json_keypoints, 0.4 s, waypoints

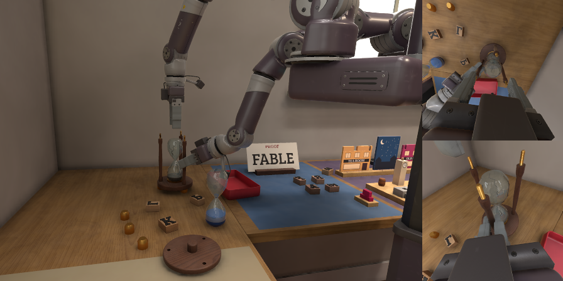R 475 249 106, 79 36 -50, 41 -91 0, 12. L 526 256 234, 0 0 -100, 92 -40 0, 72. Base. Camera -255 704 365, 77 -60 -21, -61 -79 3
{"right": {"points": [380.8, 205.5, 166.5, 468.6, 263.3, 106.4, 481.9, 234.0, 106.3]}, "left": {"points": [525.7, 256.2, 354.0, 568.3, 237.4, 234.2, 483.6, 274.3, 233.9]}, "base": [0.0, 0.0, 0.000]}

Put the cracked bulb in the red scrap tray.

{"right": {"points": [382.0, 205.5, 164.8, 472.1, 258.1, 104.7, 480.4, 239.9, 104.6]}, "left": {"points": [526.4, 257.0, 275.3, 569.5, 238.9, 155.5, 484.4, 275.1, 155.2]}, "base": [-0.2, -0.1, 0.000]}
